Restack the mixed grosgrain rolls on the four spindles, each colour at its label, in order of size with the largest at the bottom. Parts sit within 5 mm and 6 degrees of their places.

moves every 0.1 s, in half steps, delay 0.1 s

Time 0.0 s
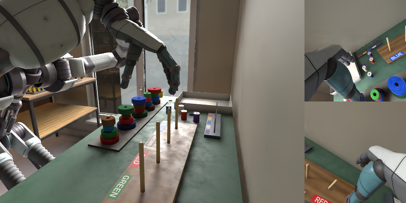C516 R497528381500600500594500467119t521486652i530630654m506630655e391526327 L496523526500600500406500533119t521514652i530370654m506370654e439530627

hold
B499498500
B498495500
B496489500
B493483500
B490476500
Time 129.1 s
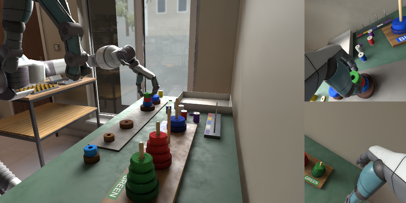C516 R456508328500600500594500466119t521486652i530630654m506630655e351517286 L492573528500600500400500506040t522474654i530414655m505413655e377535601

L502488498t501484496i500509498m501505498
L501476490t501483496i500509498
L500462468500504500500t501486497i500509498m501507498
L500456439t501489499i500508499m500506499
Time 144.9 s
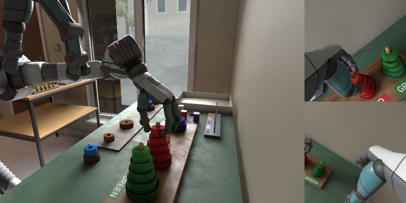C516 R456508328500600500594500466119t521486652i530630654m506630655e351518286 L504564388500600500410500543041t521474654i530415654m505411655e450533508

L500456512t500509500i500489501m500491500e497472508
L501440536500498500500t500509500i500487501m500490500
L498442565500494500500t500510500i500488500m501490500
L500458597500492500500t500510500i500488500m501489500
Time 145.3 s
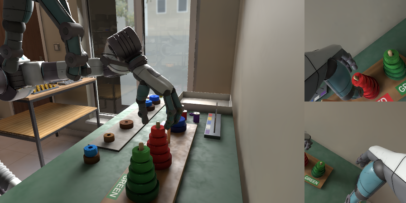C516 R456508327500600500594500466119t521486652i530630654m506630655e351518286 L504555392500600501409500542062t521484653i530402655m505401655e449528513

L499476615500492500500t500511500i499489500m500489500
L500492623500490502500t500511500i499489500m500489500e470500599
L497496621500490502500t500509500i500491500m500491500e464502601
L497498619500490502500e460506600
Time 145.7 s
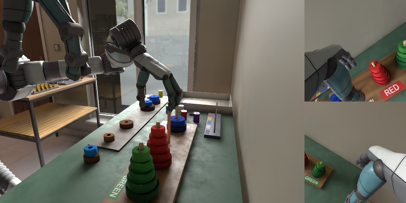C516 R456508328500600500594500466119t521486652i530630654m506630655e351518286 L504550418501600500406501535092t521498653i530386655m506386655e444528532

L497506619500492502500e458508594
L499512621500490502500
L499520621500490500500
L499524619502490500500
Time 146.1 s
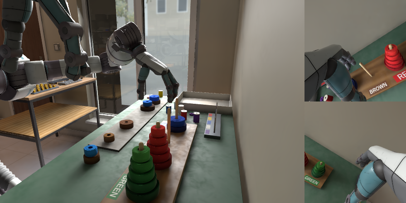C516 R456508328500600500594500466119t521486652i530630654m506630655e351518286 L504552438500600500405500530097t521501653i530384655m506383655e435531551

L499526619502492502500e442514586
L499524617500492502500e438508582
L499524619500492502500e435510579
L499522619500490500500e433510575
